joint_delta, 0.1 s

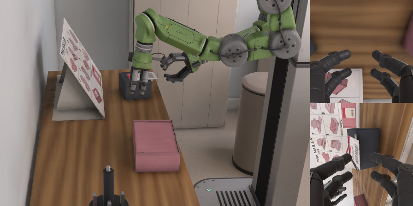R joints -30 -59 20 120 -51 -25 -112, 375 -117 87, 92 18 -34, -34 -6 -94, 32, tips 18 -24 147, 18 24 146, -18 24 146, -18 -25 146. L joints -10 -21 83 50 46 -131 -33, 511 125 124, 14 0 -99, 0 100 0, 35, tips 19 25 147, 18 -26 147, -18 -26 147, -18 25 146. Torso joints 689. Base. Camera 610 1728 866, -9 -89 -45, -100 9 3

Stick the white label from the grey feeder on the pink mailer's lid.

R542519544446572530402492t500505500i500495500m500495500r500504500 L500500500500500500500501t500500499i500500500m500500500r500500500
